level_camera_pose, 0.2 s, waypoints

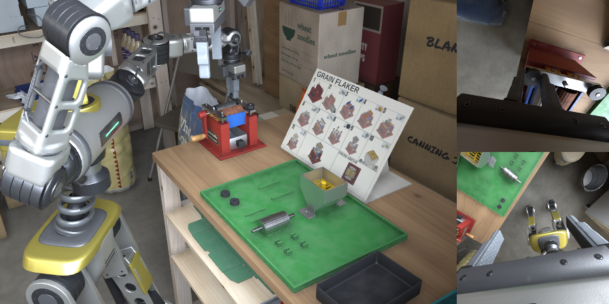R -50 310 967, 0 100 0, -18 0 -98, 110. L -14 655 1660, 0 100 0, 53 0 -85, 26. Base. Camera 817, -2 48 88, 100 5 0
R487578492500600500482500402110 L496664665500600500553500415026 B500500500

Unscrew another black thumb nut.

L497664665501600500588500452000
